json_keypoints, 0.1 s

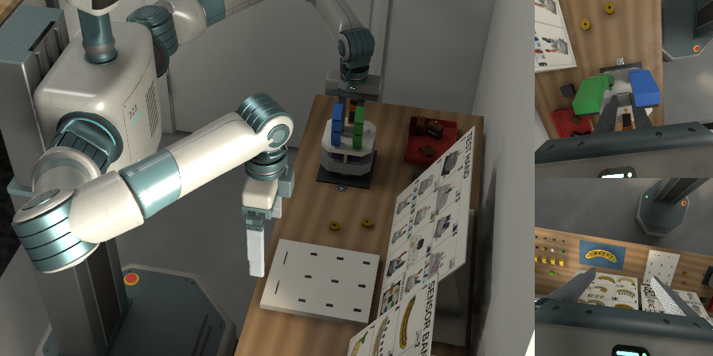R 484 -360 414, 0 0 -100, 0 100 0, 128. L 547 308 125, 0 0 -100, -100 1 0, 29. Base. Camera 702 -1270 1435, -17 71 -68, 98 22 -1
{"right": {"points": [483.9, -359.8, 534.2, 483.7, -433.7, 414.2, 483.6, -285.7, 414.3]}, "left": {"points": [546.8, 307.5, 245.4, 522.1, 307.9, 125.5, 571.3, 307.5, 125.4]}, "base": [0.0, 0.0, 0.000]}

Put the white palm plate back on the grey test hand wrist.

{"right": {"points": [483.7, -359.9, 534.3, 483.5, -433.8, 414.3, 483.3, -285.8, 414.4]}, "left": {"points": [547.7, 307.6, 242.6, 537.6, 307.8, 122.6, 557.6, 307.6, 122.6]}}
